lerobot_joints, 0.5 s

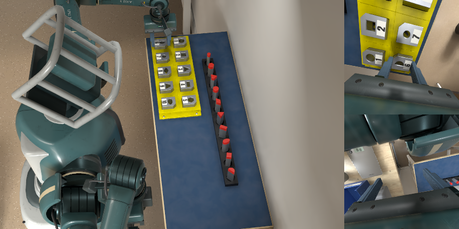R joints 170 76 -110 135 -33 115 -111, 180 -281 304, 0 0 -100, 0 100 0, 110. L joints 106 101 -113 105 -95 83 -86, 312 533 14, 0 1 -100, -100 1 0, 46. Torso joints 373. Base. Camera 218 -812 1429, 6 58 -81, 99 -11 -1
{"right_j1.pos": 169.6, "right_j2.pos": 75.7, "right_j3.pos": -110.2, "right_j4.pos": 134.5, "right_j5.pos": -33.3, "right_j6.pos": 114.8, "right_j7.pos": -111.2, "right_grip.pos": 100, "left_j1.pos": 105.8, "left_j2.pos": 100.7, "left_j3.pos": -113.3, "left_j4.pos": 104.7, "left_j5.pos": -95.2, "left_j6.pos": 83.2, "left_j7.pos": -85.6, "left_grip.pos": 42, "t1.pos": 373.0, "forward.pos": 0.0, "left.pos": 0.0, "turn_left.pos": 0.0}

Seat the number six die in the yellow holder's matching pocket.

{"right_j1.pos": 169.6, "right_j2.pos": 75.7, "right_j3.pos": -110.2, "right_j4.pos": 134.5, "right_j5.pos": -33.2, "right_j6.pos": 114.8, "right_j7.pos": -111.2, "right_grip.pos": 100, "left_j1.pos": 105.6, "left_j2.pos": 100.6, "left_j3.pos": -113.4, "left_j4.pos": 104.7, "left_j5.pos": -95.2, "left_j6.pos": 83.0, "left_j7.pos": -85.3, "left_grip.pos": 51, "t1.pos": 373.0, "forward.pos": 0.0, "left.pos": 0.1, "turn_left.pos": 0.0}
